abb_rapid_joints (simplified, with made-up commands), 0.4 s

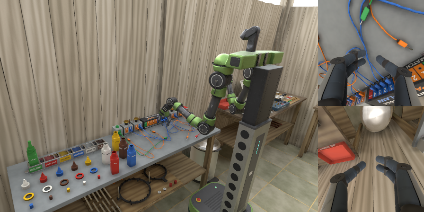R joints 25 12 131 -36 -104 -115, 483 -461 270, 43 -11 -90, 19 98 -3, 23, tips 0 -21 146, 12 19 147, -12 19 147. L joints 12 1 113 -11 -81 -154, 499 311 87, -2 -12 -99, 79 60 -9, 22, tips 0 20 146, 12 -19 147, -12 -19 146. Torso joints 698. Base. Camera -673 1376 902, 71 -60 -38, -63 -78 5
T_ROB_R: MoveAbsJ [24.5,11.7,131.0,-35.6,-104.0,-115.1], v10, fine, tool0;
T_ROB_R: g_MoveTo 22.6;
T_ROB_R: Set_thumb [0.0,-20.6,145.7];
T_ROB_R: Set_index [11.5,19.2,146.6];
T_ROB_R: Set_middle [-11.5,19.2,146.6];
T_ROB_L: MoveAbsJ [11.6,1.3,113.4,-10.9,-81.2,-154.1], v10, fine, tool0;
T_ROB_L: g_MoveTo 22.4;
T_ROB_L: Set_thumb [0.0,20.2,145.6];
T_ROB_L: Set_index [11.5,-19.3,146.6];
T_ROB_L: Set_middle [-11.5,-19.4,146.4];
Set_torso [698.4];
Set_base [0.0,0.0,0.0];

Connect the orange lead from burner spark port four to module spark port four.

T_ROB_R: g_MoveTo 22.9;
T_ROB_R: Set_thumb [0.0,-20.6,145.6];
T_ROB_R: Set_index [11.5,19.8,146.8];
T_ROB_R: Set_middle [-11.5,19.4,147.0];
T_ROB_L: MoveAbsJ [-3.6,-7.5,122.5,-9.3,-80.4,-157.2], v300, fine, tool0;
T_ROB_L: Set_thumb [0.0,20.8,145.3];
T_ROB_L: Set_index [11.5,-20.0,146.8];
T_ROB_L: Set_middle [-11.5,-20.1,146.4];
Set_base [0.2,0.0,0.0];
